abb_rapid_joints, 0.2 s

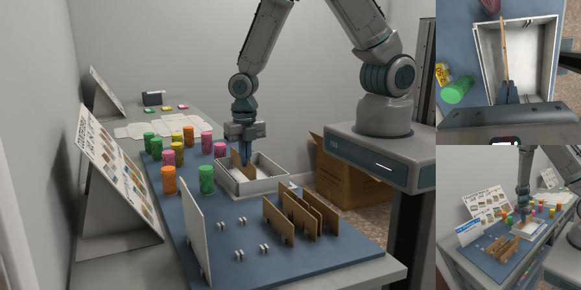R joints -1 33 -19 126 26 25 52, 445 -105 85, 0 0 -100, -100 2 0, 2. Torso joints 612. Camera 827 777 467, -30 -90 -32, -94 34 -5
MoveAbsJ [-1.0,32.9,-19.3,126.2,26.3,24.5,51.8], vmax, fine, tool0;
g_MoveTo 1.9;
Set_torso [612.5];

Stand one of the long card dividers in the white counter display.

MoveAbsJ [-0.4,33.7,-18.6,126.1,26.9,23.7,51.3], vmax, fine, tool0;
g_MoveTo 0.0;
